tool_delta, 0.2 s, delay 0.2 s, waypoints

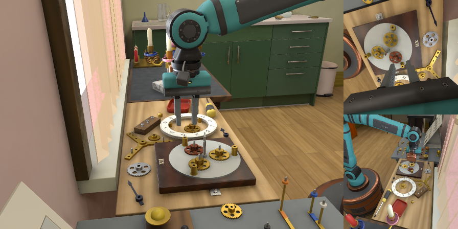R 29 298 661, -1 100 0, -99 -1 -11, 29. Camera 417, -1 39 92, 100 3 0

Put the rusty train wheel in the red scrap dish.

R492479540500500499500
